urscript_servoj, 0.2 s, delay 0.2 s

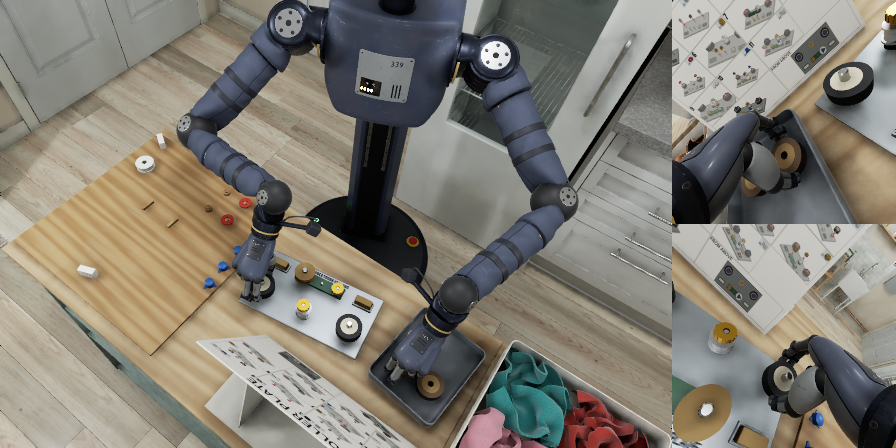R joints 45 37 -58 108 23 -87 67, 555 -166 49, 0 0 -100, 98 -20 0, 49, tips 14 14 124, 23 78 125, 6 77 125, -10 43 56, -22 42 51. L joints 58 38 -69 79 60 -50 11, 646 176 21, 0 0 -100, -87 49 0, 49, tips 15 -12 124, 24 -75 125, 6 -76 125, -10 -42 56, -22 -42 51. Torso joints 710. Base. Camera 1061 75 1075, -57 -9 -82, -23 97 5
servoj([0.7905, 0.6466, -1.0130, 1.8884, 0.4009, -1.5146, 1.1735]) # right
rq_move(126) # right
set_thumb([0.014, 0.014, 0.124]) # right
set_index([0.023, 0.078, 0.125]) # right
set_middle([0.006, 0.077, 0.125]) # right
set_ring([-0.010, 0.043, 0.056]) # right
set_little([-0.022, 0.042, 0.051]) # right
servoj([1.0198, 0.6640, -1.1964, 1.3842, 1.0398, -0.8667, 0.1870]) # left
rq_move(126) # left
set_thumb([0.015, -0.012, 0.124]) # left
set_index([0.024, -0.075, 0.125]) # left
set_middle([0.006, -0.076, 0.125]) # left
set_ring([-0.010, -0.042, 0.056]) # left
set_little([-0.022, -0.042, 0.051]) # left
set_torso([0.710])
set_base([0.000, 0.000, 0.0000])

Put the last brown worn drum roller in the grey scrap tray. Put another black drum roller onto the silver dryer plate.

servoj([0.7904, 0.6448, -1.0139, 1.8890, 0.3999, -1.5160, 1.1746]) # right
rq_move(117) # right
set_thumb([0.014, 0.011, 0.124]) # right
set_index([0.023, 0.080, 0.125]) # right
set_middle([0.006, 0.079, 0.125]) # right
set_ring([-0.011, 0.043, 0.056]) # right
servoj([1.0196, 0.6648, -1.1962, 1.3853, 1.0401, -0.8668, 0.1873]) # left
rq_move(116) # left
set_thumb([0.015, -0.009, 0.124]) # left
set_index([0.024, -0.078, 0.125]) # left
set_middle([0.006, -0.078, 0.125]) # left
set_ring([-0.011, -0.042, 0.056]) # left
set_little([-0.021, -0.042, 0.051]) # left
set_base([0.000, 0.000, 0.0001])
